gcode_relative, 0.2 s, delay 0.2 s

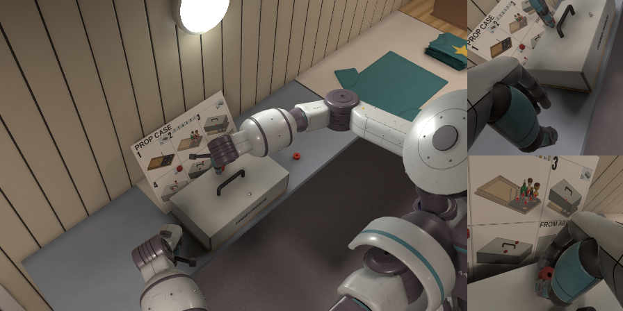R 777 142 932, 0 2 -100, 70 -72 -2, 18, tips 20 38 152, 30 73 154, 5 79 154. L 591 492 969, 1 0 -100, -71 70 0, 34, tips 21 -31 154, 30 -85 155, 6 -86 155. Base. Camera -3 802 2230, 46 -44 -77, -68 -73 0

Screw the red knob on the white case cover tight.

T1 G91 G1 X0.8 Y-1.1 Z-0.9 A0.1 B-0.1 C-0.1 S3.7
T2 G91 G1 X0.0 Y0.0 Z0.0 A0.0 B0.0 C0.0 S33.9
